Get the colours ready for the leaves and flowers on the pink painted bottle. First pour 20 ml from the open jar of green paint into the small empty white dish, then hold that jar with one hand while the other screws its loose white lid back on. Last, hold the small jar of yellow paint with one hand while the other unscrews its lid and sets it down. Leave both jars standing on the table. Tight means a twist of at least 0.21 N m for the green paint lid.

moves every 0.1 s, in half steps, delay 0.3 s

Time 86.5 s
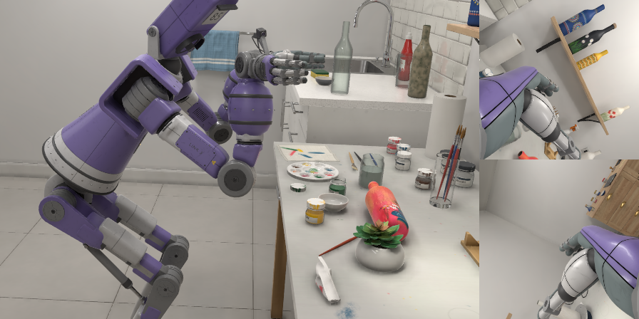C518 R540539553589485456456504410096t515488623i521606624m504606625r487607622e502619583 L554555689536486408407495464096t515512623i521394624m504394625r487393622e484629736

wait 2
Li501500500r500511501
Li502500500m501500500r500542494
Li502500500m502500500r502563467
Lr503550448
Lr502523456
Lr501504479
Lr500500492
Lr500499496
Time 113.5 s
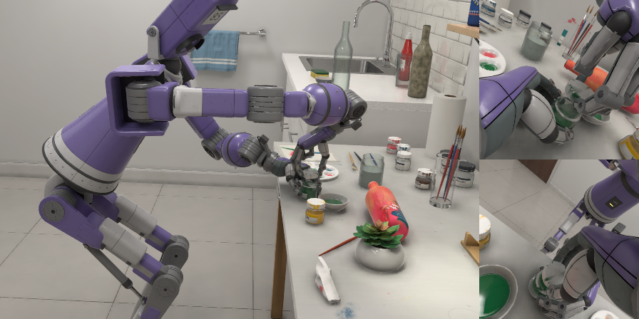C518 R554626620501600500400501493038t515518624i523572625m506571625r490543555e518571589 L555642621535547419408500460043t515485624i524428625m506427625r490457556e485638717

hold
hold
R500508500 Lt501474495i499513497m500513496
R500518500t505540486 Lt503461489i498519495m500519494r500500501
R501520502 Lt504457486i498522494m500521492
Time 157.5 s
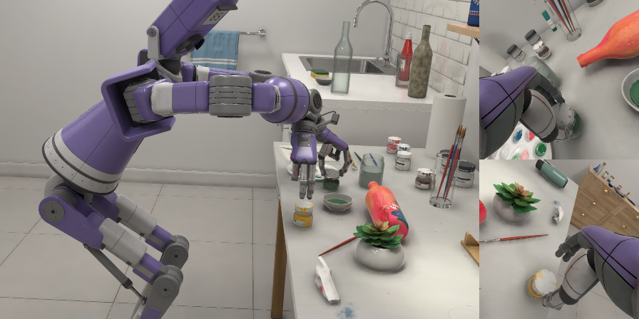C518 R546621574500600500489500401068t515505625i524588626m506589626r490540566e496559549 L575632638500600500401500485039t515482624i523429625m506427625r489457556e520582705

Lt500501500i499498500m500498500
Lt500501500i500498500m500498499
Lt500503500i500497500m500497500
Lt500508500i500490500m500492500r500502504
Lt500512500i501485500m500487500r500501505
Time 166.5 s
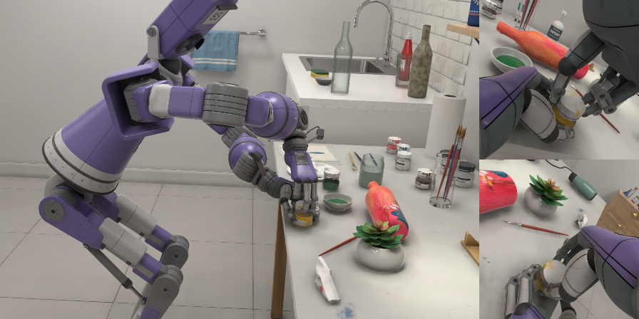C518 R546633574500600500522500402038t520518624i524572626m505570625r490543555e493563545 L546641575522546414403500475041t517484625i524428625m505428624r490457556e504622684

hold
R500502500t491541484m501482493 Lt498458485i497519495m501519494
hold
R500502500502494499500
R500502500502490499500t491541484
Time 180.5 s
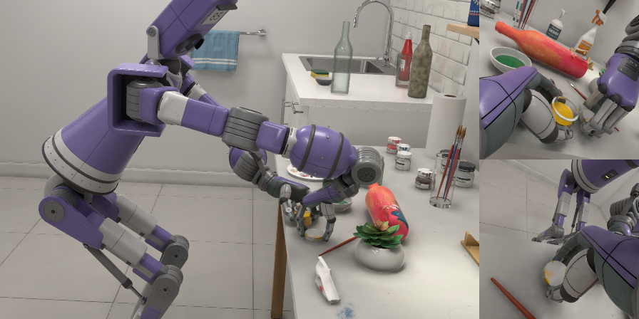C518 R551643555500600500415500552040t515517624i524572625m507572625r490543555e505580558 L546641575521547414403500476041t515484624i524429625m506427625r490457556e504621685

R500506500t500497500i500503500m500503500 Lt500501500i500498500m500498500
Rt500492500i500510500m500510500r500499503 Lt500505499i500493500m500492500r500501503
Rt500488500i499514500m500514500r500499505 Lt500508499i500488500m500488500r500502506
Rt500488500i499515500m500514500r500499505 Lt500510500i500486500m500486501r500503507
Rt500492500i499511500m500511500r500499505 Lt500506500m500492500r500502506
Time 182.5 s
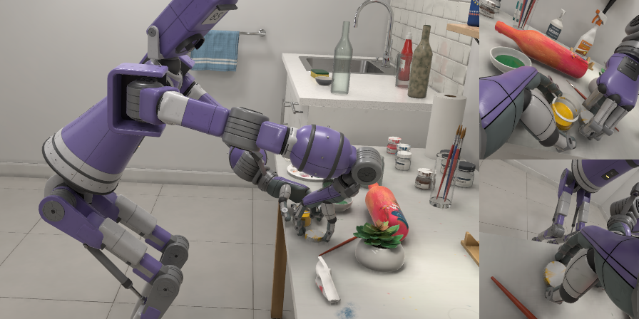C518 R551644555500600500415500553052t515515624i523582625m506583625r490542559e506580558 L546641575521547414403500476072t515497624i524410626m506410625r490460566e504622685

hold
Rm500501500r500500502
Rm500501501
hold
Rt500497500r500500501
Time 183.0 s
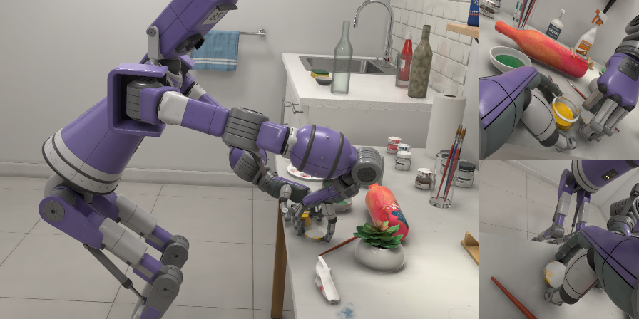C518 R551644555500600500415500552056t515513624i523583625m506584624r490541563e506580558 L546641575521547414403500476072t515497624i524410626m506410625r490460566e504622685

hold
R500504500 L500500500
R500492500 L494494519
R500474500 L489486546e508498547
R500446500r500499502 L486470568503500500500e515490566
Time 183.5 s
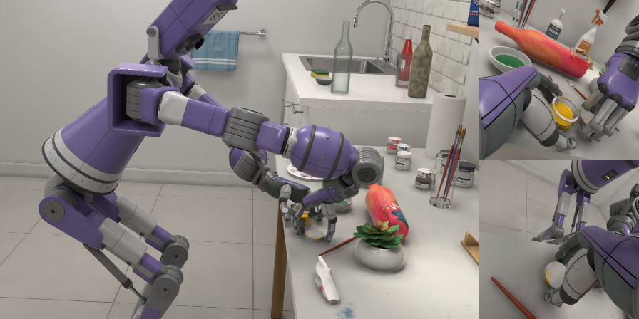C518 R551644555500600500415500552058t515511624i523584625m506584625r490541564e506580558 L546641575521547414403500476072t515497624i524410626m506410625r490460566e504622685

R499428498t500499500i500501500m500501500 L484452575506500501500e519480571
R492418496502512493500 L485438579511500502500e523466570
R484418495502528486500 L488432577518500504500e529450561
R476434491502538479500 L489430576522500506500e528442554
R473458490502544476500 L490434573522502506500e525440546
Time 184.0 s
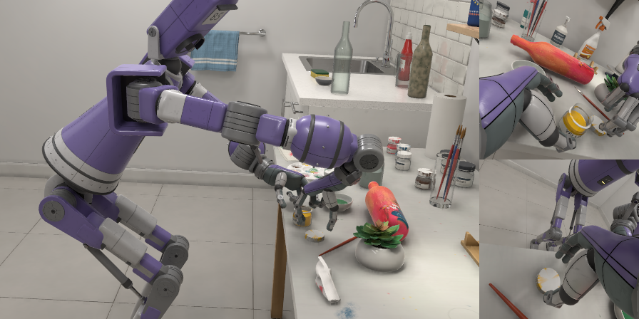C518 R551631555500600500415500553061t515509624i523585625m507585625r490540566e502572553 L543634590521549416403500476072t515497624i524410626m506410625r490460566e508618700

R473472490504548475500 L493440563519502506500e520446540
R471480492506548475500 L493454548515500504500e513456528
R471484492505548474500 L496472528511500502500
R473486490504546475500
R473486490504546475500
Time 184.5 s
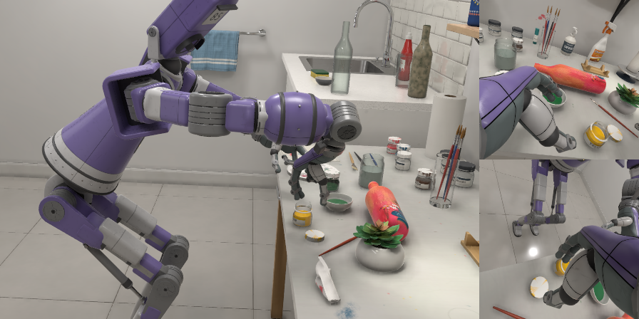C518 R545618552521598497443515581061t515509624i523585625m507585625r490540566e477566533 L540617609518564426403500476072t515497624i524410626m506410625r490460566e514604712

R472484493504546475500
R472484493504548475500
R472486493504548475500
R475486494505546476500
R475486494505544476500
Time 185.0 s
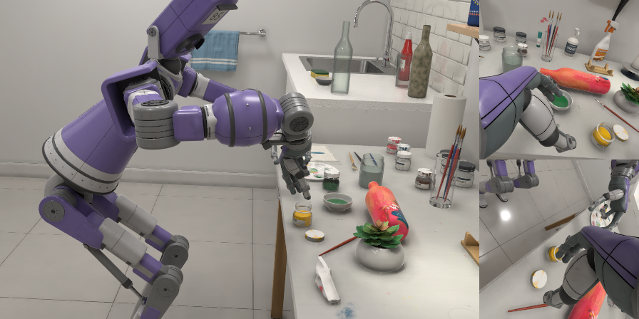C518 R538613550541590485489521597061t515509624i523585625m507585625r490540566e451572524 L540615612518567428403500477072t515497624i524410626m506410625r490460566e514602713

R482490496502530483500e448524504
Re481514502
hold
hold
L500500500
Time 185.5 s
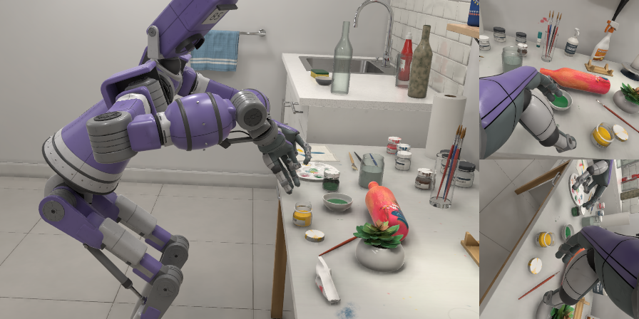C518 R532609548550582471527517595061t515509624i523585625m507585625r490540566e435578524 L540615612518567428403500476072t515497624i524410626m506410625r490460566e514602713

hold
hold
hold
hold
hold
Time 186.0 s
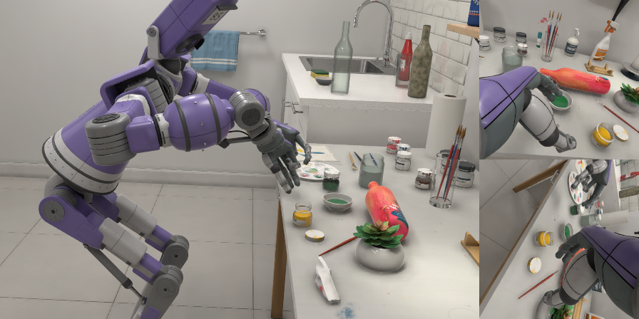C518 R533610548549582471527517595061t515509624i523585625m507585625r490540566e435578523 L540615612518567428403500476072t515497624i524410626m506410625r490460566e514602713

hold
hold
hold
hold
hold
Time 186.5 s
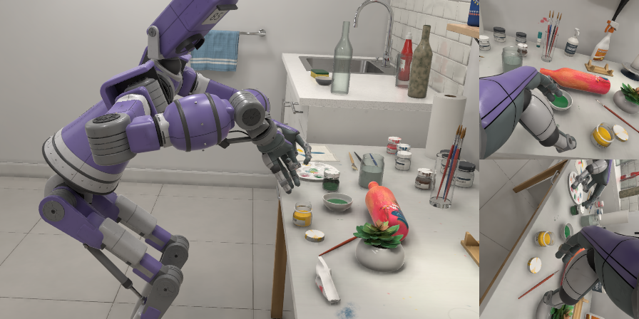C518 R533610548549582471527517595061t515509624i523585625m507585625r490540566e435578523 L540615612518567428403500476072t515497624i524410626m506410625r490460566e514602713

hold
hold
hold
hold
hold
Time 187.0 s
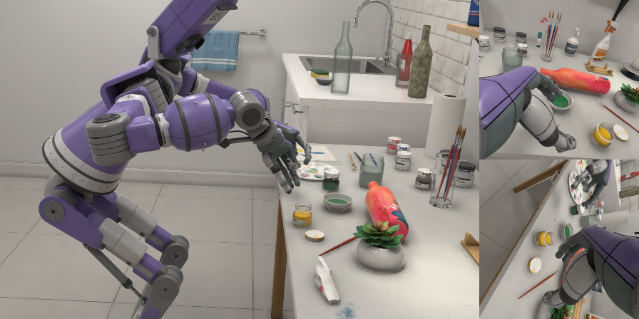C518 R533610548549582471527517595061t515509624i523585625m507585625r490540566e435578523 L540615612518567428403500476072t515497624i524410626m506410625r490460566e514602713

done
